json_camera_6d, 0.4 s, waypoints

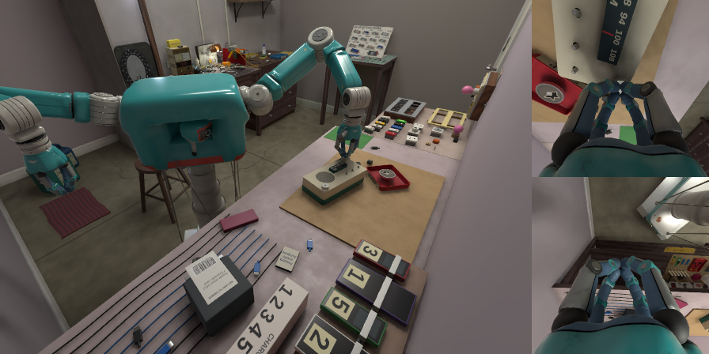R -551 32 677, 3 80 60, 99 -12 11, 5, tips 0 -9 124, 9 0 124, 0 9 123, -9 0 123. L 301 -89 938, 3 80 60, -99 11 -10, 6, tips 0 9 123, 9 0 123, 0 -10 124, -10 0 123. Base. Camera 598, -2 -80 -60
{"right": {"position": [-0.551, 0.032, 0.677], "rotation": [-0.158, -0.592, 0.791, 0.987, -0.118, 0.109], "gripper": 0.005, "thumb": [0.000, -0.009, 0.124], "index": [0.009, 0.000, 0.124], "middle": [0.000, 0.009, 0.123], "ring": [-0.009, 0.000, 0.123]}, "left": {"position": [0.301, -0.089, 0.938], "rotation": [0.146, 0.595, -0.791, -0.989, 0.109, -0.101], "gripper": 0.006, "thumb": [0.000, 0.009, 0.123], "index": [0.009, 0.000, 0.123], "middle": [0.000, -0.010, 0.124], "ring": [-0.010, 0.000, 0.123]}, "base": [0.000, 0.000, 0.000]}

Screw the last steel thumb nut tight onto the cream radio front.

{"right": {"position": [-0.551, 0.032, 0.677], "rotation": [-0.158, -0.592, 0.790, 0.987, -0.118, 0.109], "gripper": 0.004, "thumb": [0.000, -0.009, 0.123], "index": [0.010, 0.000, 0.123], "middle": [0.000, 0.009, 0.123], "ring": [-0.009, 0.000, 0.123]}, "left": {"position": [0.301, -0.085, 0.941], "rotation": [0.594, 0.472, -0.652, -0.804, 0.372, -0.463], "gripper": 0.033, "thumb": [0.000, 0.023, 0.123], "index": [0.023, 0.000, 0.123], "middle": [0.000, -0.023, 0.123], "ring": [-0.023, 0.000, 0.123]}, "base": [0.000, 0.000, 0.000]}
